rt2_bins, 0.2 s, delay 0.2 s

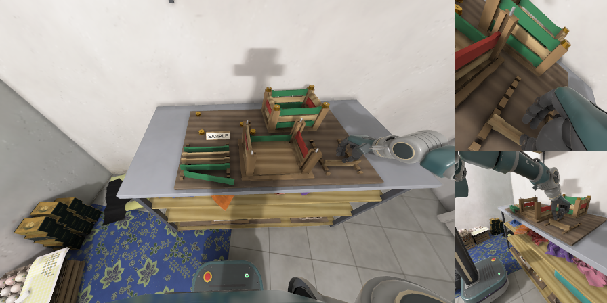R 478 -483 876, 5 0 -100, 100 0 5, 15, tips 15 32 124, 24 62 125, 6 62 125, -10 41 66, -22 39 60. Base. Camera 128 -31 1358, 63 0 -77, -2 -100 -2

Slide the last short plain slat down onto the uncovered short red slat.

0 128 129 128 128 128 128 215 128 128 128 128 128 128 128 128 128 128 128 128 128 128 128 128 128 128
